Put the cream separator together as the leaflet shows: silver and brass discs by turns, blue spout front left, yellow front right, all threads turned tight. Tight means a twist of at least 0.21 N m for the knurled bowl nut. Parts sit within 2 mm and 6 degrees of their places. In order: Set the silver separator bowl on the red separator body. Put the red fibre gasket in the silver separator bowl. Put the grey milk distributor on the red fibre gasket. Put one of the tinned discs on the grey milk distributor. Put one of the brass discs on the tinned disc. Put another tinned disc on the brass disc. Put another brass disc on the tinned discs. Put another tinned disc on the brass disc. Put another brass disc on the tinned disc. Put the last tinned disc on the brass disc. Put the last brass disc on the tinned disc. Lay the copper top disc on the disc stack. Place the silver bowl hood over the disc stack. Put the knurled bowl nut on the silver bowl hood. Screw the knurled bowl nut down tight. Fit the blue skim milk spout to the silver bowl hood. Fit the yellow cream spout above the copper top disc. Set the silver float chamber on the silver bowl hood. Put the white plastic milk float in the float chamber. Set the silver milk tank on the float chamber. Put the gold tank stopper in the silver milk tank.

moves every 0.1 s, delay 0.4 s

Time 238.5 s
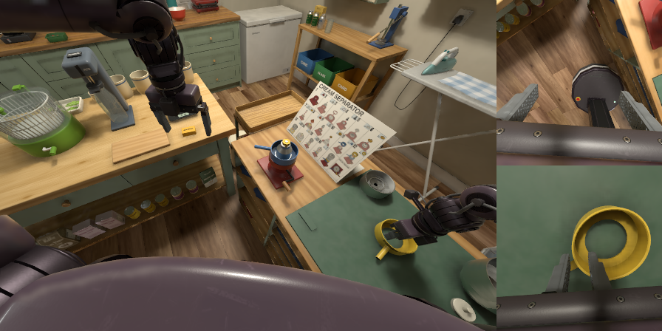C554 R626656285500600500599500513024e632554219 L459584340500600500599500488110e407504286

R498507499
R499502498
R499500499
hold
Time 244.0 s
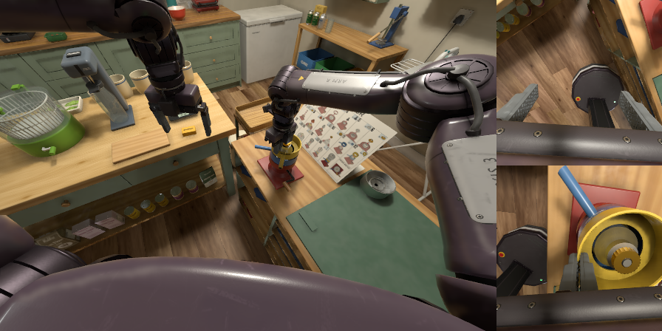C554 R530631360501600500578499563002e570536301 L459584340500600500599500488110e407504285

hold
hold
hold
hold
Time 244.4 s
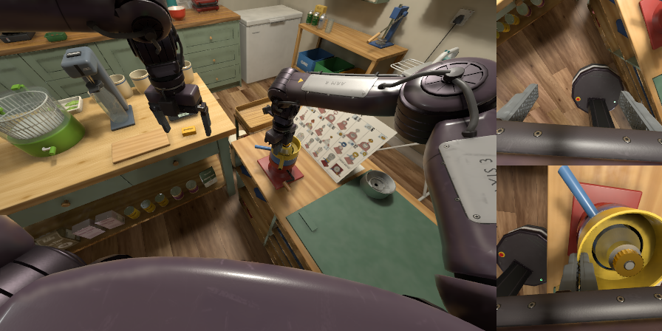C554 R530632361500600500578500563002e570537302 L459584340500600500599500488110e407504285

R502499498
R503499497
hold
R502499498
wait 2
R501498498
R500497499
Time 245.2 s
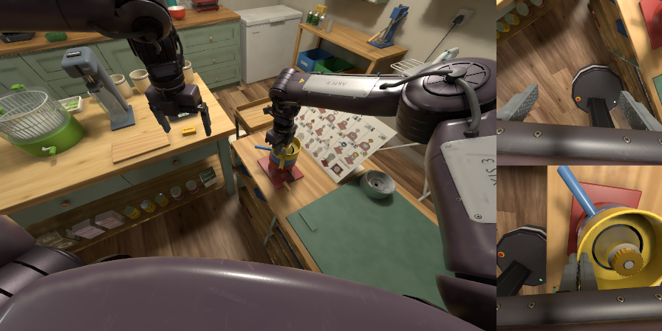C554 R531632360500600500577500563002e571536302 L459584340500600500599500488110e407504285

hold
hold
R501500498
hold
R501500498
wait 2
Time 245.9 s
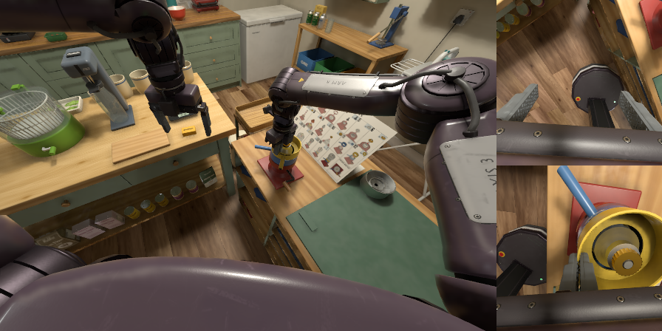C554 R531632360500600499578500563002e570536301 L459584340500600500599500488110e407504285

R501500498500500500513
hold
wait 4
R501492499
R502481498
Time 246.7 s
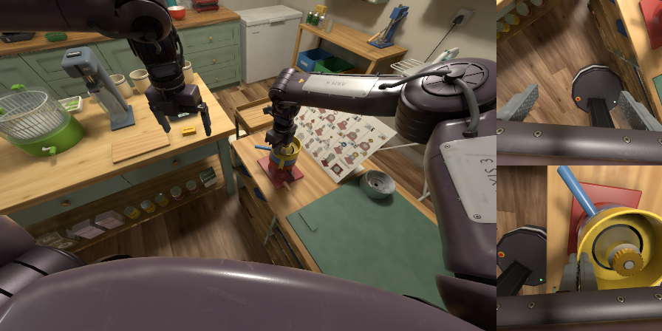C554 R531632360501600500578500563002e570537302 L459584340500600500599500488110e407504286

R510476496
R522479493e515485493
R535488490500501500500e526489490
R546498487500503500500e534496488
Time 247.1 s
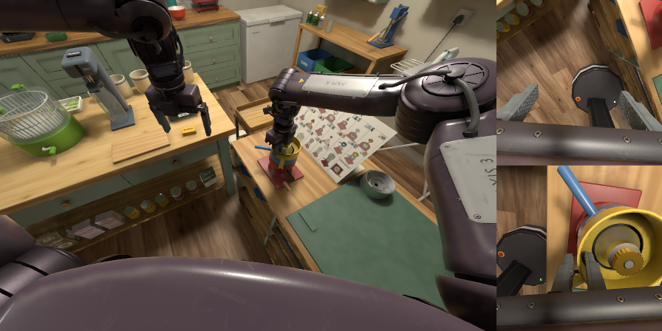C554 R531631360501600500578500563015e570536301 L459584340500600500599500488110e407504285

R551507486500503501500e536501487
R551511486500503500500
R550514486500503500507
R549516486500503500500
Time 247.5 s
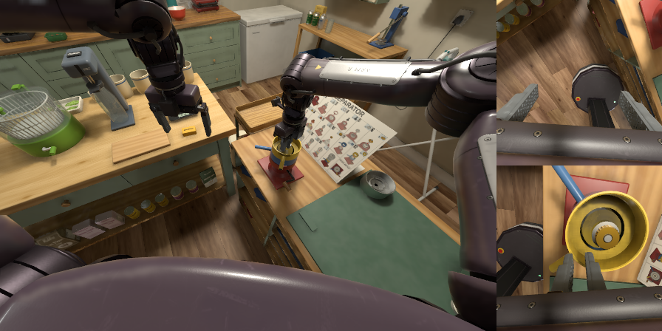C554 R540623358501600500578499563015e579530298 L459584340500600500599500488110e407504286

R549517486500503500500
R549517486500503500500
R549516487500503500500
R549516487500503500500e523519484
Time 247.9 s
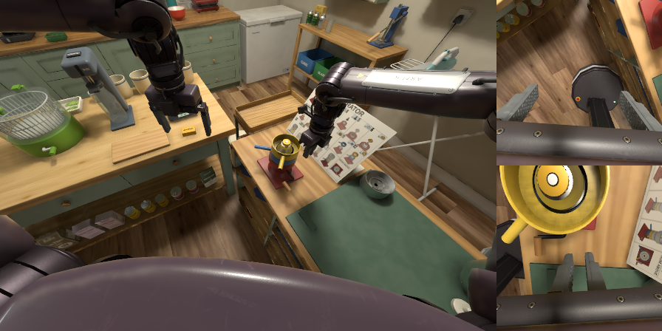C554 R562627353500600500581500559015e595531291 L459584340500600500599500488110e407504286

R549516487500503500500e522521483
R550517486500504500500e517516485
R549516487e514514486
R548516486500503499500e513515486
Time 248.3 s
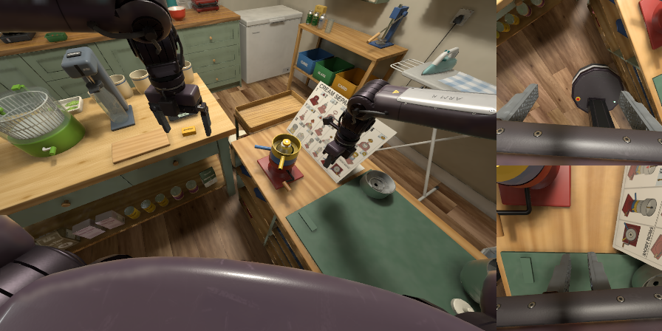C554 R583635347500600500583500555022e608535283 L459584340500600500599500488110e407504286

R548516486500504499500
R548516487500503500500
R542514488500502500500e504514495
R534511490
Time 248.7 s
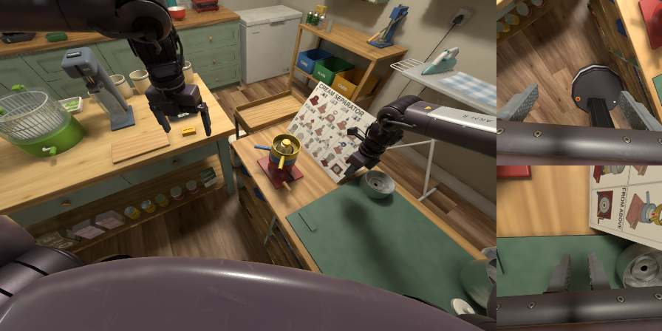C554 R606643342500600500586501551022e617543274 L459584340500600500599500488110e407504286

R522507493
hold
R500499499
hold
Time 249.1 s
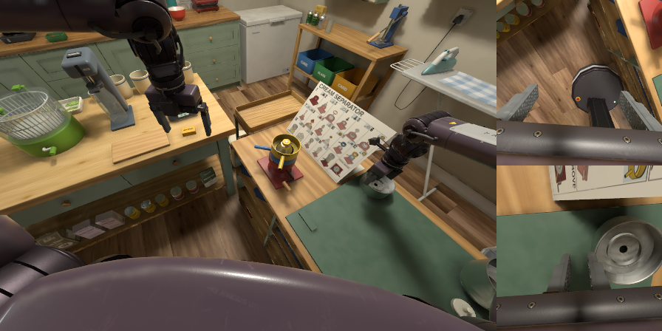C554 R626650336500600499588501547022e621549269 L459584340500600500599500488110e406504286

hold
hold
hold
R497498499
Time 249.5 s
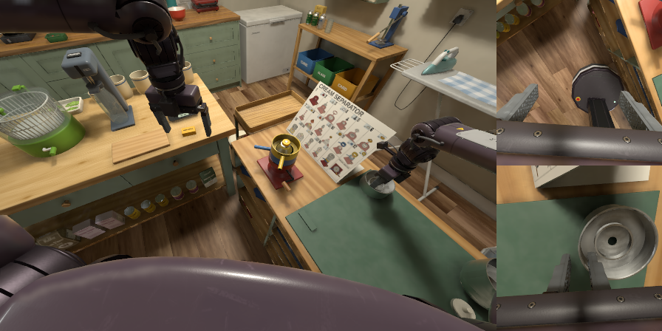C554 R632653335500600500588500547022e621550268 L458584340500600500599500488110e406504286

hold
hold
hold
R499507500
R500515501501501500500
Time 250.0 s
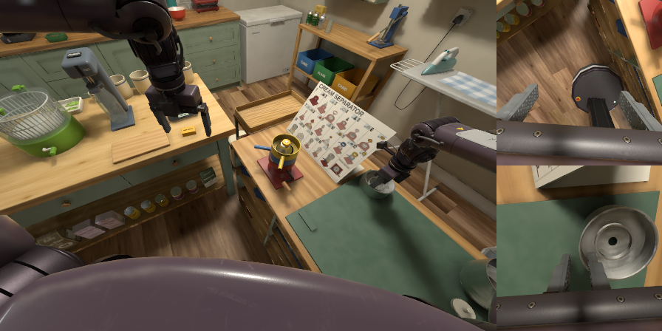C554 R632653335500600500588500547022e621550268 L459584340500600500599500488110e406504286

R500520500
R500520499
R499515499
R499508499
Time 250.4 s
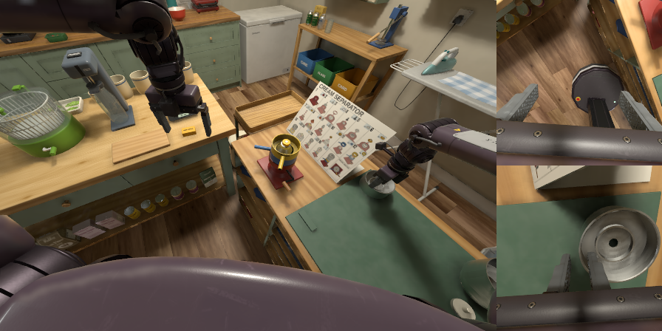C554 R632655335500600500588500547022e621551269 L459584340500600500599500488110e407504286

R499503499
hold
hold
R499499499500500500478
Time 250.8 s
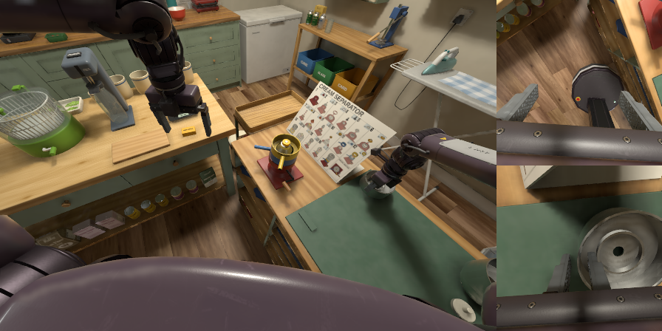C554 R632663335500600500589500546022e620555271 L459584340500600500599500488110e406504286

hold
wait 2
R499498498
hold
hold
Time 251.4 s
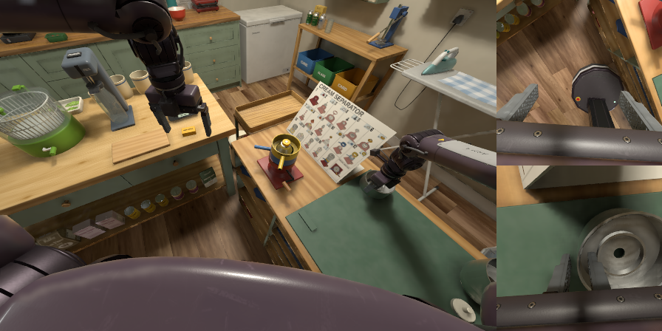C554 R632664335500600500589500546022e619556271 L459584340500600500599500488110e406504286

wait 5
R496484498
R492469498
R484457498
R475452497
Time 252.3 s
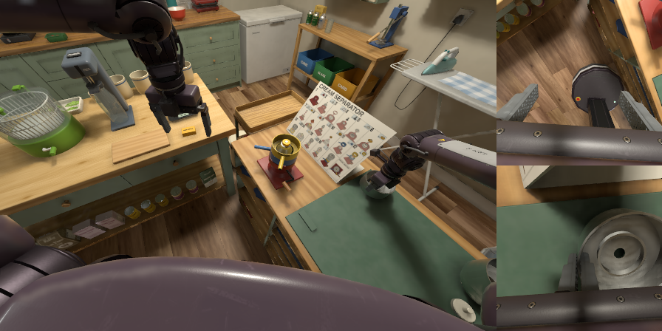C554 R632664335500600500589500546004e620556271 L459584340500600500599500488110e406504286

R472450497e502479494
R471452498e500481497
R468461498e498484500
R463470498
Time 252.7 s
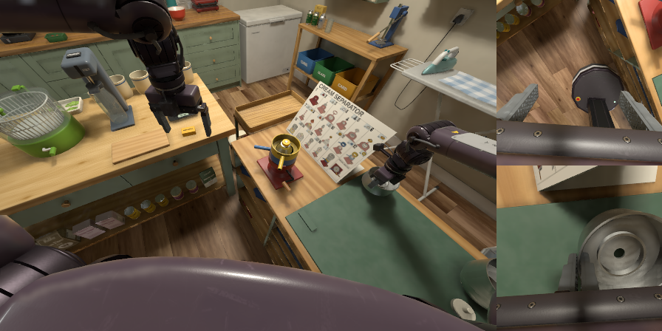C554 R629653335500600500589500546004e622551267 L458584340500600500599500488110e406504286

R456478500e492486510
R449483502e488487517
R446485503e486489520
R446485506e481485524
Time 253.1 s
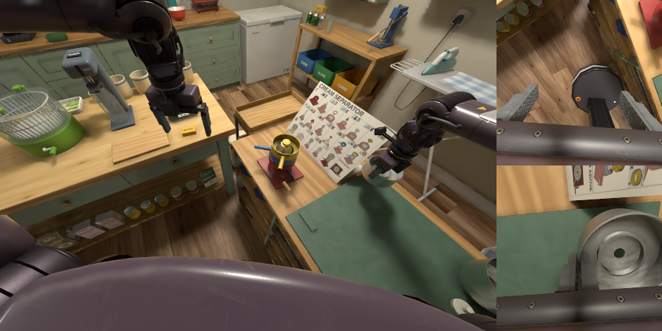C554 R616633334500600500589500546004e624542263 L459584340500600500599500488110e407504286

R447485508e477484526
R447485510e474485527
R448485513e469483528
R449485515e466486529
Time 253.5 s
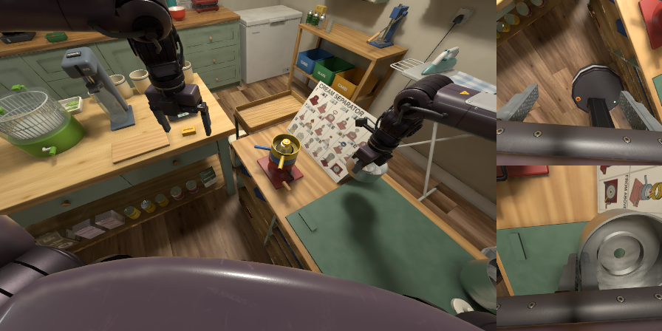C554 R595626335500600500589500546004e620537268 L459584340500600500599500488110e407504286

R451485517e464490528
R451486519e458486526
R452486521e454488525
R453486523e453495524
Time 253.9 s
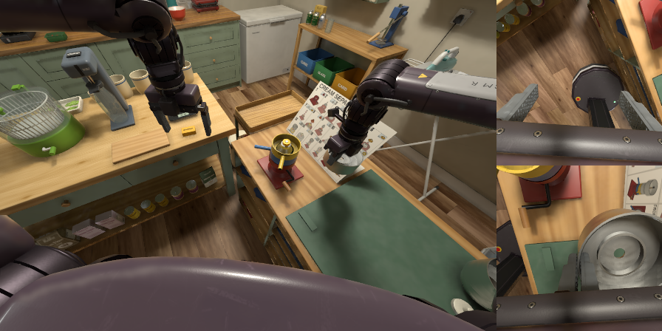C554 R572620340500600500589500546004e609529279 L459584340500600500599500488110e407504286

R454491526e450502523
R457496526e448507521
R465499523e453509516
R475500517e462509511
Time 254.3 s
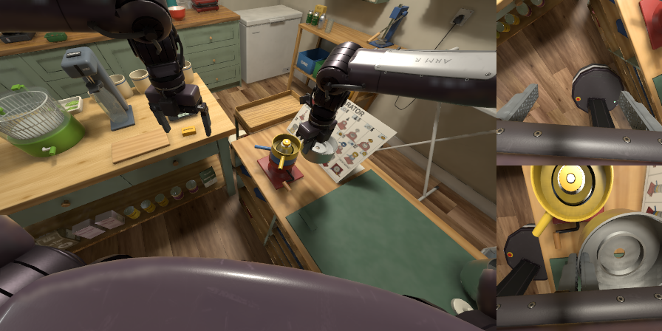C554 R551614349500600500589501546004e592524290 L459584340500600500599500488110e407504286

R488499508e478506506
R497499501e491503502
Re496502501
hold
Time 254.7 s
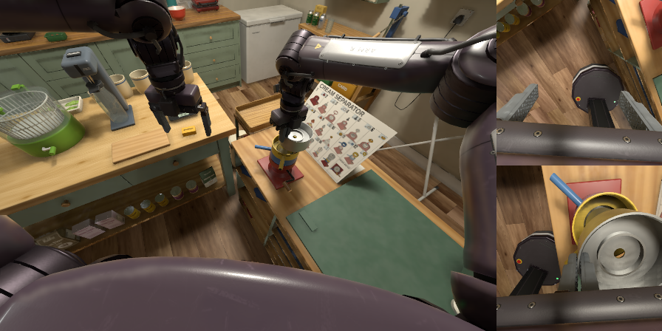C554 R532612360500600499589501546004e572526298 L459584340500600500599500488110e407504285

hold
hold
R502499499
R503500498
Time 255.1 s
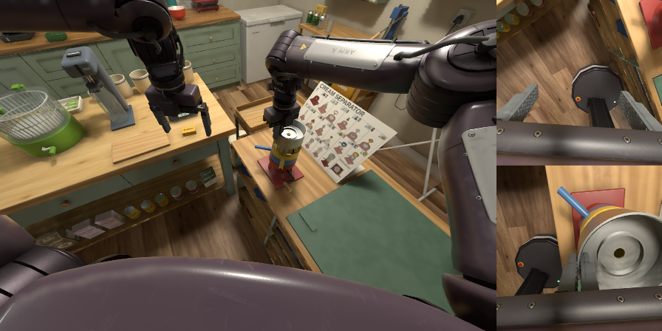C554 R528612363499600500589500546004e567527299 L459584340500600500599500488110e407504285

hold
hold
hold
hold
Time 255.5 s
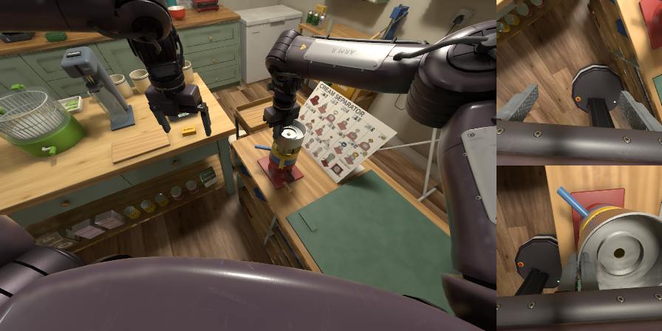C554 R528613363499600500589500546004e567527299 L459584340500600500599500488110e407504285

R501503499
R501507499
R501512498
R501514498
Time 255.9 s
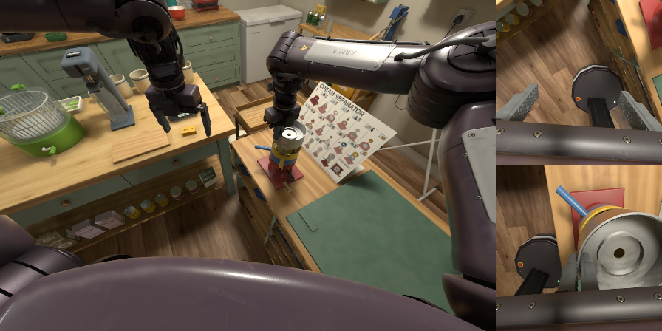C554 R529613363499600500589501546004e567527299 L459584340500600500599500488110e407504285

R501511498
R501506499
R501503498
R501501498
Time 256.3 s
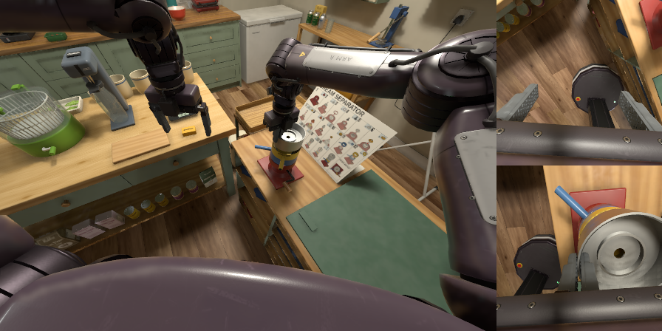C554 R529618363499600500589500546004e567529300 L459584340500600500599500488110e407504285

hold
hold
R501499498
hold
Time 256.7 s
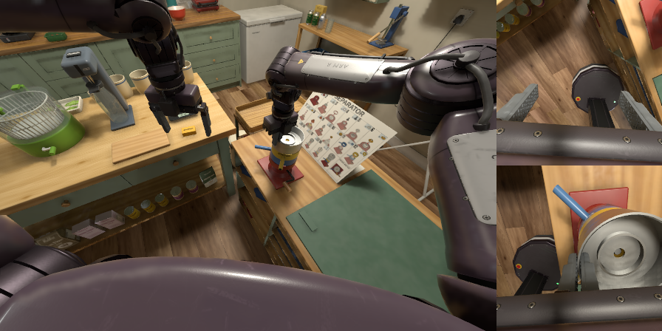C554 R529621363500600500589500546004e567531301 L459584340500600500599500488110e407504285

R502499497
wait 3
R501500498500500500511
hold
hold
